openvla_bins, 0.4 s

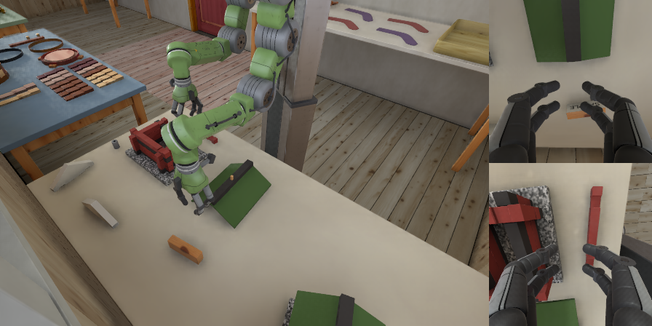R -226 -184 1109, -1 72 69, 70 -49 52, 38, tips 19 -27 147, 18 27 146, -18 27 147, -18 -27 147. L -144 116 804, 0 72 70, 75 46 -47, 33, tips 19 25 146, 18 -24 147, -18 -25 147, -18 25 146. Base. Camera 756, 0 -72 -70

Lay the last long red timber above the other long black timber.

148 134 180 129 131 131 76 128 128 128 128 128 128 128 128 128 128 128 128 128 128 128 128 128 128 67 128 128 128 128 128 128 128 128 128 128 128 128 128 128 128
